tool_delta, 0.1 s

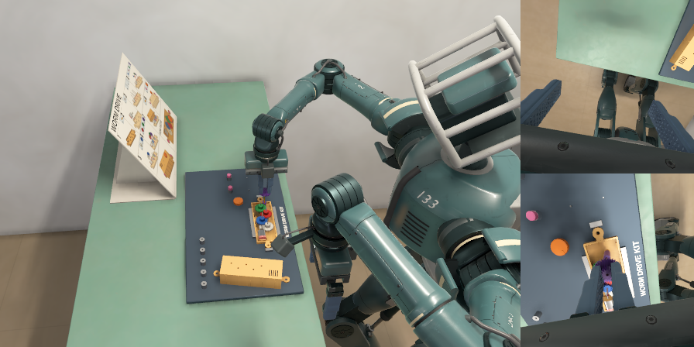R 34 951 1018, 0 100 1, 99 0 12, 12. L 125 720 530, 0 100 0, -11 0 99, 110. Base. Camera 1047, 1 66 75, 100 -2 0

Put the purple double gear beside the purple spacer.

R499500502500500500488 L500500500 B500500500
